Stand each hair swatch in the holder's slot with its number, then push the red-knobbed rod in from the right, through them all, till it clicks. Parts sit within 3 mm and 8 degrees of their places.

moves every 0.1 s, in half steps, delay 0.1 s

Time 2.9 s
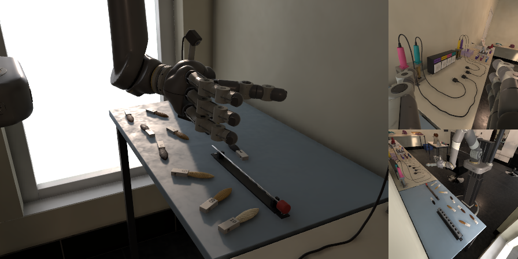C524 R529552393582507443443493418152t500408676i530590678m500590678r470590678e457451450

hold
Ri500503499r500503499
Ri500513494r500513494
Ri500520490r500520490
Ri500528482r500528482
Ri500522485r500522485
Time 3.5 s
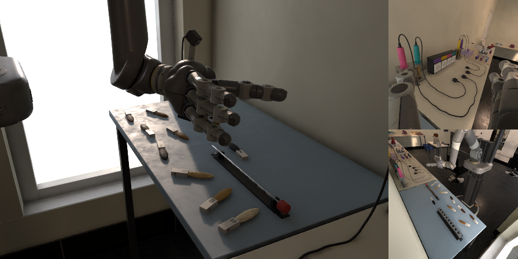C524 R529552393582507443443493418152t500408676i530605671m500590678r470605671e457451450

Ri500515489r500515489
Ri500507494r500507494
hold
Rt500501500m500499500
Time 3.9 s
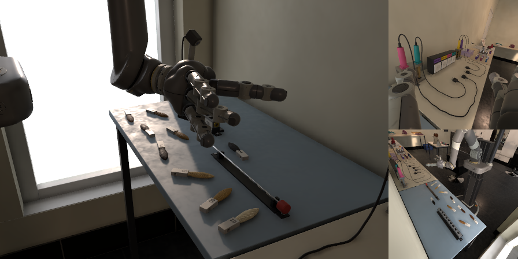C524 R529552393582507443443493418152t500407676i530623659m500590678r470623659e457451450

R501500502496496508500t500509500m500491500
R501500508489492518500t500512500m500488500
R501502515485490526500t500511500m500489500
R501504523484488528500t500509499m500490499
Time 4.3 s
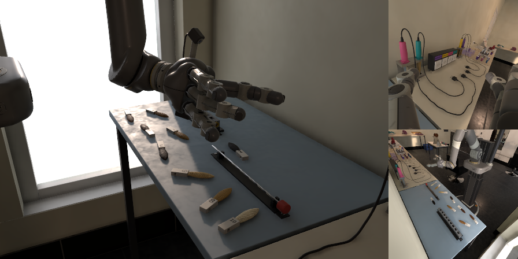C524 R529552394583511446448483416140t500417677i530620661m500580679r470620661e456449448

R504508530485488530500t500508499m500489499
R506510536485488530500t500507500m500489500
R508512544486486528500t500506500m500488500
R509518552486486528500t500507500m500488500
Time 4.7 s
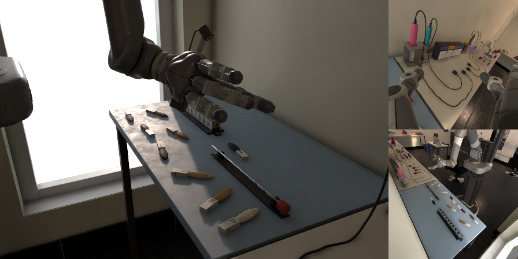C524 R530554402584524451462462416118t500426676i530620661m500567678r470620661e450443446

R512522561486488528500t500508500m500488500
R514528567487486530500t500508500m500488500
R515532571487486530500t500509500m500488499
R516534575486486528500t500509500m500488494
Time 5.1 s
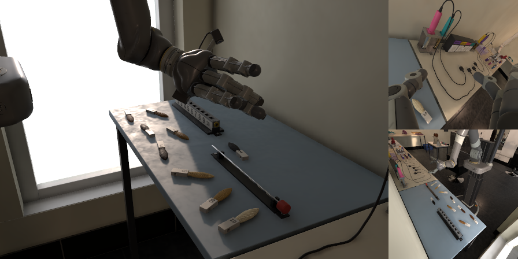C524 R533560416582536457481446418096t500433676i530620661m500553678r470620661e446441447

R519540582485484526500t500509499m500488488
R520544584484484527500t500510500m500487484
R520546584484482527500t500510500m500489488e512520523
R517546583485482526500t500510499m500490493e515522520
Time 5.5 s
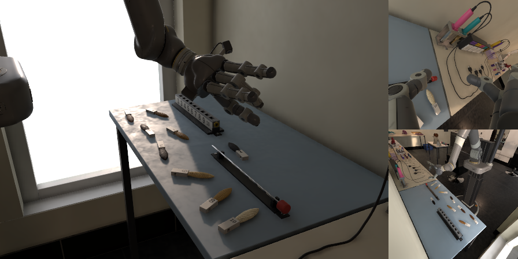C524 R537570434579547461503434425069t500444676i530620661m500535664r470620661e447444454

R516546579485484526500t500511493m500497498
R516546579485482526500t500512487m500497499
R514546573485482526500t500512484
R512544568485482526500t500512487
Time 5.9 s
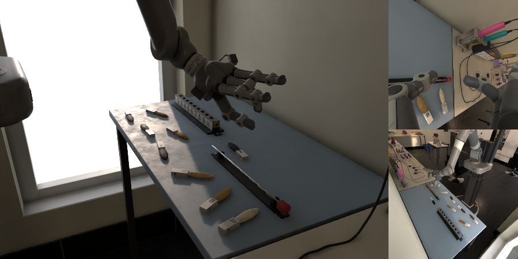C524 R540580452573558464525428436048t500458668i530620661m500530660r470620661e450450460

R510540562485480526500t500509493m500499500
R509538558485480524500t500502502m500497499r500504496
R507536552485480524500t500500504i500502499m500489496r500502499
R506534549485480524500t500498500i500505496m500500501r500505496
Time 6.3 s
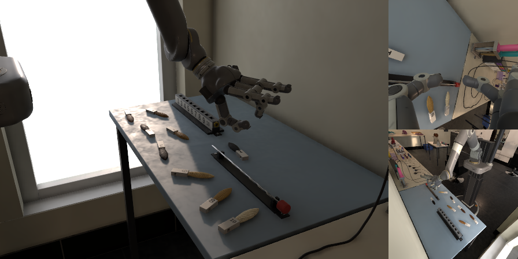C524 R542590466566567466548427450037t500467659i530620661m500527659r470620661e454457464

R506532544485480524500t500501497m500503501
R503532541485480526500t500505497i500503497m500503502
R502528537485480526500t500503499m500503501
R503526533485480524500
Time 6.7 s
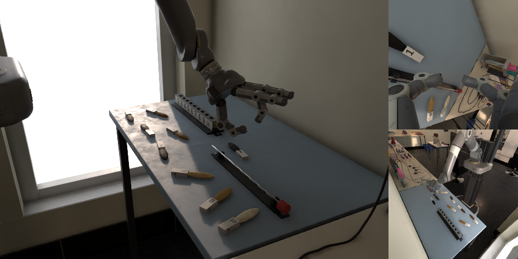C524 R543597476558574467567433468035t500468658i530624658m500527660r470624657e460463464

R501524529487480523500
R501522529487482523500
R500522525485482524500
R499520522485480524500
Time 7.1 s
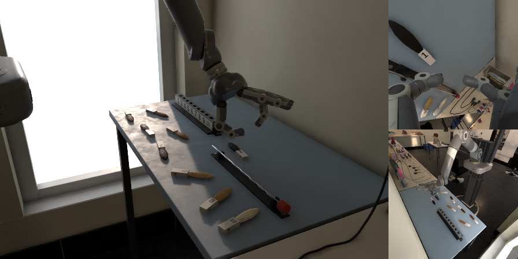C524 R543603483549580465582444486036t500469658i530624657m500528660r470624657e466469462

R498518520485480524500
R499518515484480522500
R499518515484480522500
R500516513485480524500
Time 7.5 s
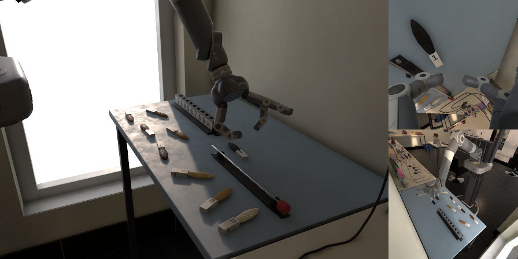C524 R542607487539584462591460506036t500469658i530624657m500528660r470624657e471477460

R499514511485480524500
R501514508484482522500
R500514506484482522500
R499514504484480522500
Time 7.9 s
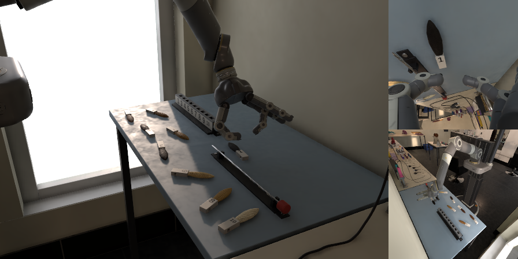C524 R542610489530585456595479524036t500469658i530624657m500528660r470624657e476485460

R501510502489486516500
R500504500496494506500
hold
hold
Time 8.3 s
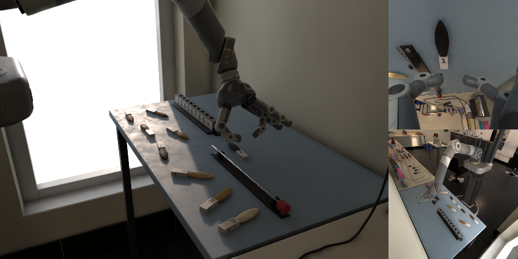C524 R542612489526584453594490534036t500469658i530624657m500528660r470624657e477492460

hold
R502502499
R508512499500502500500
R515524499
R511528501
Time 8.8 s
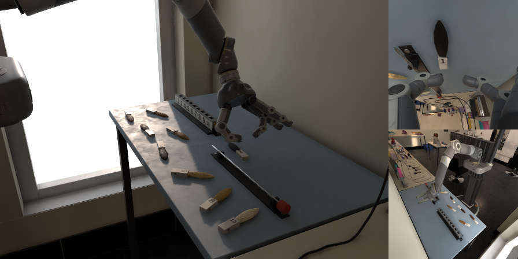C524 R542613489526584453594490533036t500469658i530624657m500528660r470624657e478493461

R504526499
R500520500
R500514500
R500508500
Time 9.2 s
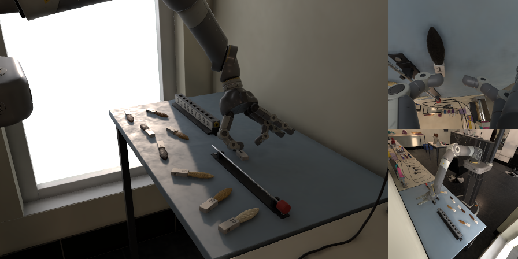C524 R544619489525584453594490533036t500469658i530624657m500528660r470624657e479498462

R500506500
hold
hold
hold
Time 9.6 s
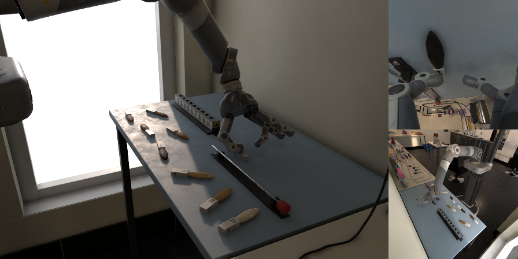C524 R544620489526584453594490533036t500469658i530624657m500528660r470624657e479500462

hold
hold
hold
R499504498
